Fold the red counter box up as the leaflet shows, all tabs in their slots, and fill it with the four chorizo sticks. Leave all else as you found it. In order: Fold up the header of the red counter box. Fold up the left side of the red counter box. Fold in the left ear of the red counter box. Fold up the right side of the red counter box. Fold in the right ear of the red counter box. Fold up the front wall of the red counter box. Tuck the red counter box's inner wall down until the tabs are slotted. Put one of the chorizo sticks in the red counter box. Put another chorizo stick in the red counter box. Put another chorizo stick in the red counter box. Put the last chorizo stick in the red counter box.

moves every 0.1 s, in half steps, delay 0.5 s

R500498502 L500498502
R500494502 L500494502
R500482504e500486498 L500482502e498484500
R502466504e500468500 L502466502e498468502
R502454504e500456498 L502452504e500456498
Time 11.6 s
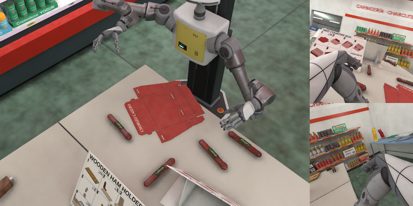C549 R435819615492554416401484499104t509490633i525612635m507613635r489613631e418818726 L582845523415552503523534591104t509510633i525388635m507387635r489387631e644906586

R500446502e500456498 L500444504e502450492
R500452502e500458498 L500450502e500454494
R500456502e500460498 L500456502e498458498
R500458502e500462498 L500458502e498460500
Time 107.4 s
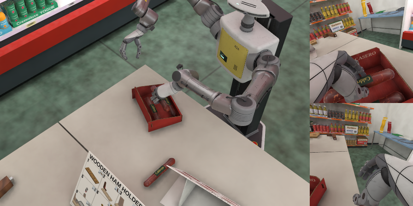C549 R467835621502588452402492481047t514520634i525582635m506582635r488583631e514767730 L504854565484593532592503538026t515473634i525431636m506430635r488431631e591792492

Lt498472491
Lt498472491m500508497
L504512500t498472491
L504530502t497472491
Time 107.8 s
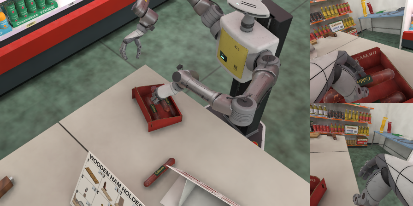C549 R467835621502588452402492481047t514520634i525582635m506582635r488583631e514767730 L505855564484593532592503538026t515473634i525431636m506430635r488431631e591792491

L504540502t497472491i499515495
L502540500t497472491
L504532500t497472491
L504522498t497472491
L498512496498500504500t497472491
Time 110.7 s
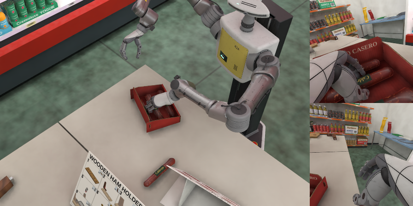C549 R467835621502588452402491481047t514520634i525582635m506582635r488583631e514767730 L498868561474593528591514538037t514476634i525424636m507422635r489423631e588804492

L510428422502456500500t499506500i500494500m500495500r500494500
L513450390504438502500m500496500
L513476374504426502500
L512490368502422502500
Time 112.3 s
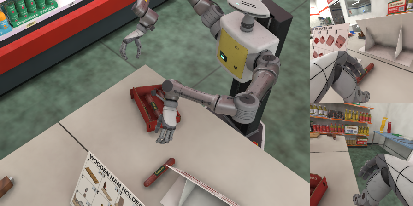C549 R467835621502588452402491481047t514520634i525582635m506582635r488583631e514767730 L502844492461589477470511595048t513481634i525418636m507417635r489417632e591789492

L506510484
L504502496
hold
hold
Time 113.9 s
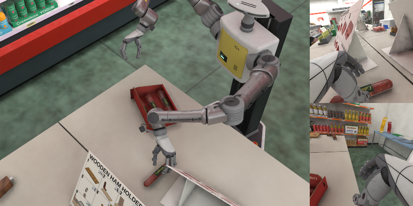C549 R467835621502588452402491481047t514520634i525582635m506582635r488583631e514767730 L503862463475588459429512570048t513481634i525418636m507417635r489417632e581800497

hold
Lt500498500i500502500m500502500r500502500
Lt501495501i500506500m500505500r500505500
Lm500505500r500505500
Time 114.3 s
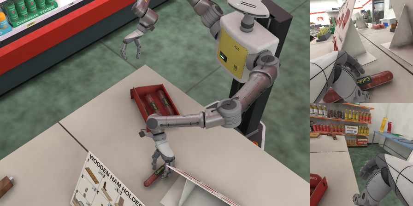C549 R467835621502588452402492481047t514520634i525582635m506582635r488583631e514767730 L503870463474588459429512570048t513481634i525418636m507417635r489417632e580804497

Lt501496500i500506500m500505500r500505500
Lt501495500i500506500m500505500r500505500
Lt501495500i500506500m500505500r500505500
Lt501496500i500506500m500505500r500505500
Lt500498500i500501500m500505500r500505500
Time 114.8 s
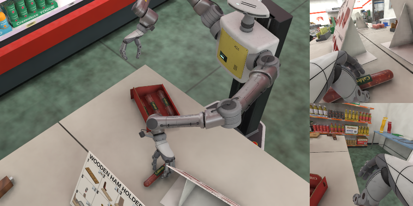C549 R467835621502588452402492481047t514520634i525582635m506582635r488583631e514767730 L503870463474588459429512570044t514479634i525420636m507419635r489419632e580804497

Li500502499m500501499r500506500
Lt501487497i499507498m500502499r500506500
L502496500t502476493i499513496m500505498r500504499
L502484500t503469489i498516495m500508497r500505498
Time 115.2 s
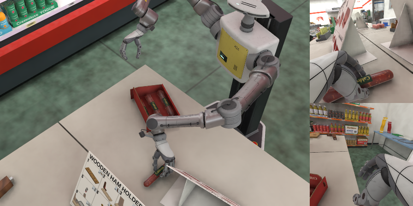C549 R467835621502588452402492481047t514520634i525582635m506582635r488583631e514767730 L503870463474588459429512570030t515473635i525428636m507427636r489426632e580804497

L502466500t503470490r500507498
L504444500t503471490i498516495m499508497r500506498
L504432500t503471490
L504452500t503471490
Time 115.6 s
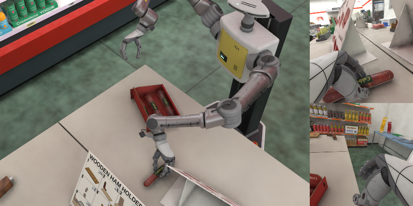C549 R467835621502588452402492481047t514520634i525582635m506582635r488583631e514767730 L503870463474588459429512570028t515473635i525430635m507428635r489430632e580804497

Lt503471490
Lt503471490
Lt503471490
L502496506500502500500t502471490
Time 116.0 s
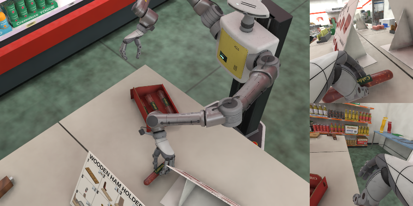C549 R467835621502588452402492481047t514520634i525582635m506582635r488583631e514767730 L503861463474588459429512570026t515471634i525430635m506429635r488430632e581798497

L505484538500518500500t502471490
L508468574500536502500t502471490
L511450598502552502500t502471490
L509440610504564500500t502471490
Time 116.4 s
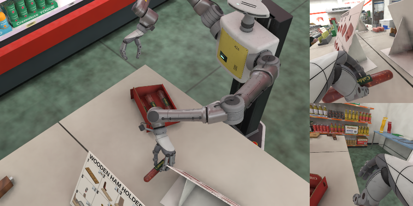C549 R467835621502588452402492481047t514520634i525582635m506582635r488583631e514767730 L503857463474588459429512570026t515471634i525430635m506429635r488430632e581797497

L509434614504570500500t502471490
L507434616504572500500t502471490
L507436616506572500500t502471490
L505442618506572500500t502471490
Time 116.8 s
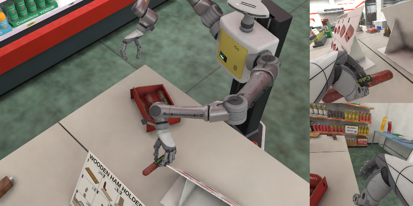C549 R467835621502588452402492481047t514520634i525582635m506582635r488583631e514767730 L503853474467587465444512582026t515471634i525430635m506429635r488430632e589791493

L505460622506574500500t502471490
L505478628506578498500t502471490
L503494628504580498500t502471490
L501502628504578500500t502471490
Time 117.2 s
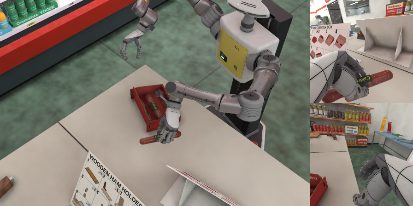C549 R467835621502588452402492481047t514520634i525582635m506582635r488583631e514767730 L504841497455588484486510598026t515471634i525430635m506429635r488430632e598783491

L501506632506578500500t502471490
L501514628506576498500t501471490
L501546604504562498500t501471490e466538503
L500580572504544500500t501471490
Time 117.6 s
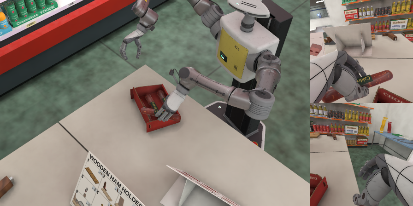C549 R467835621502588452402492481047t514520634i525582635m506582635r488583631e514767730 L505833525455588513540507591025t515471634i525430635m506429635r488430632e605779489

L501584538504524500500t501471490
L502568512t501471490
L504538502502502502500t501471490r500506498
Lt501471490
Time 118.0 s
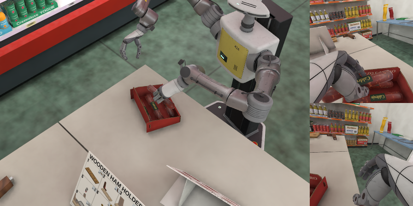C549 R467835621502588452402492481047t514520634i525582635m506582635r488583631e514767730 L505835554472589536584504554025t515471634i525431635m506429635r488430632e603783488

Lt501471490
Lt501471490
L502502498t501471490
L502516498t501471490
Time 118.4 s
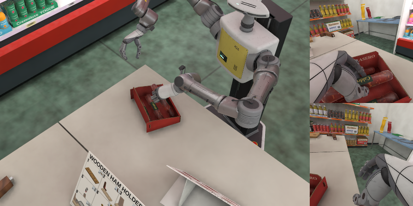C549 R467835621502588452402492481047t514520634i525582635m506582635r488583631e514767730 L505853564481588543593503536025t515471634i525431635m506429635r488430632e597794488

L504530498t501471490
L504538500t500471490r501506498
L502538500t500471490
L502530500t500471490
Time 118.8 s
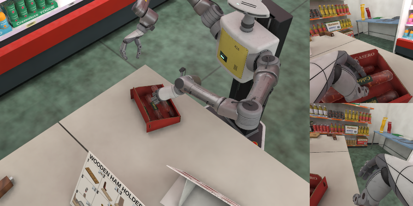C549 R467835621502588452402491481047t514520634i525582635m506582635r488583631e514767730 L505854564480588543593503536025t515471634i525431635m506429635r488430632e597794488

L504518500t500471490
Lt500471490r500503499
L502514498500500498500t500471490
Lt500471490m501507498r499502499
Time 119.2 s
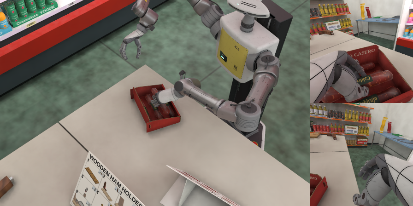C549 R467835621502588452402492481047t514520634i525582635m506582635r488583631e514767730 L505860564481588543593503536025t515471634i525431635m506429635r488430632e596798488

Lt500471490r499501500
Lt500477493i499510497m500505499
Lt500492498i499503499m499502499r500500501
Lt500501500i500499500m499500500
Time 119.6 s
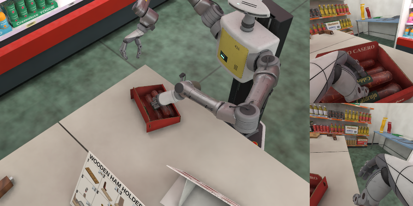C549 R467835621501588452402491481047t514520634i525582635m506582635r488583631e514767730 L505863564480588542593505536025t515472634i525431635m506429635r490431630e595801488

Lm500499500r500499500
Li500499500m500498500r500498501
Lt500500499i500498500m500498500r500497501
Lt500502500i500497500m500496500r500494502
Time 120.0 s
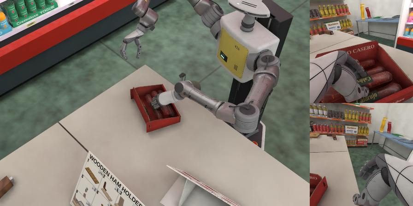C549 R467835621502588452402491481047t514520634i525582635m506582635r488583631e514767730 L505863564480589542593505535025t515472634i525432635m507430635r490432629e595801488

Lt499504500i500496500m500495500r500492502
Lm500494500r499491502
Lt499505500r499490502
Lm500496501r499490503
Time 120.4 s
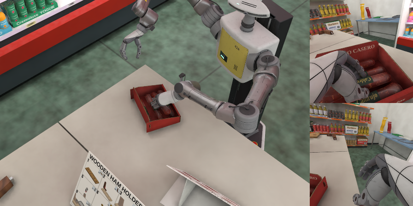C549 R467835621502588452402491481047t514520634i525582635m506582635r488583631e514767730 L505863564480589542593505535029t514474634i525430635m506429635r490433628e595801488

L502498500t499506500
L502482500m499498501r499490503
L502456500m500501500e504470502
L506430500t500502500i500495500m500499500r500497500e510454502
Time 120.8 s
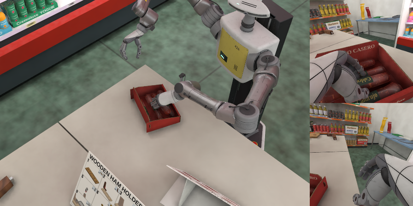C549 R467835621502588452402491481047t514520634i525582635m506582635r488583631e514767730 L505863564480588542593504536032t515474634i525427635m506425634r491431628e595801488

L518412502t500502500i500492500m501496500r500497500e520448499
L534406501e532446497
L564418500i500496500r499499500e552448491
L592434502
